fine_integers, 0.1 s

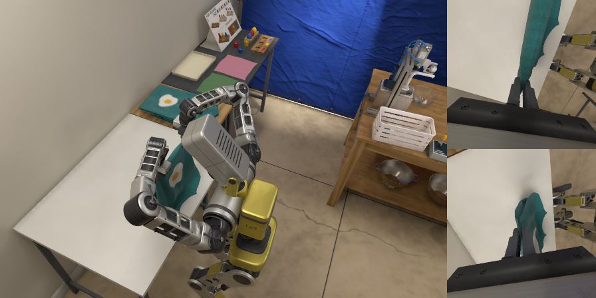R 352 -207 292, 14 -1 -99, -99 6 -14, 6. L 368 37 291, 14 -1 -99, -99 7 -14, 7. Base. Camera -155 751 1385, 21 -65 -73, -93 -35 4
35167,-20704,29190,-20831,22217,-1590,632,36810,3727,29147,-20767,22201,-1554,723,0,0,0

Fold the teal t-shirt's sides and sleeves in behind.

36959,-20815,27182,-20746,22143,-1668,642,38632,3611,27214,-20743,22183,-1649,665,0,-1,-2
